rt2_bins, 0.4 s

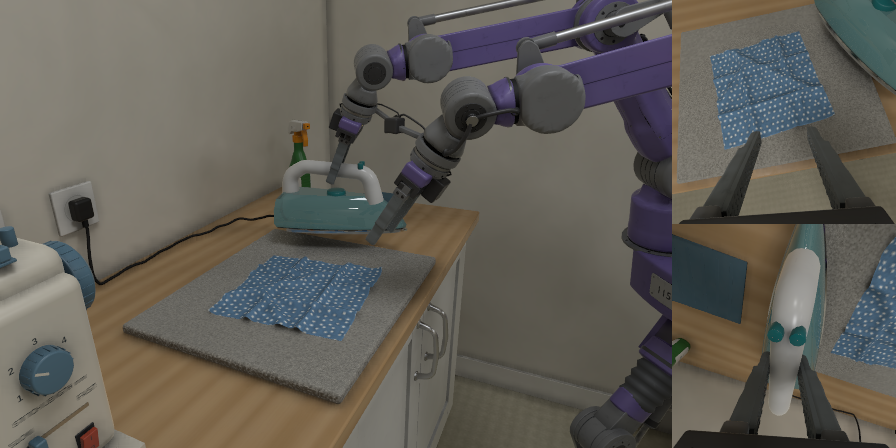R 589 -438 175, 23 -32 -92, 56 82 -14, 29. L 595 -165 152, 35 -38 -86, -78 -63 -3, 55. Camera 900 514 457, -29 -88 -37, -95 32 -2

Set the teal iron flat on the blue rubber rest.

0 104 97 128 128 128 185 254 128 128 128 128 128 128 79
